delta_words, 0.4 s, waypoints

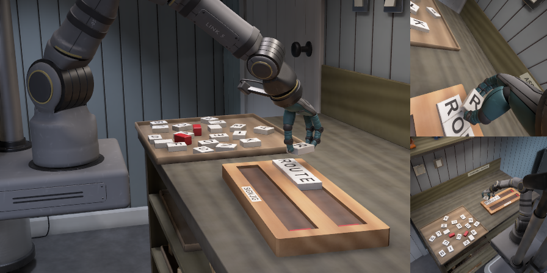R 191 295 1167, 0 100 0, 81 0 59, 42, tips 13 11 104, 18 66 105, 4 66 105. Base. Camera 369, -1 23 97, 100 3 0

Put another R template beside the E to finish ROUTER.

R left 2 down 9 near 128 cw 21 close 15t501515498i500490499m501494499
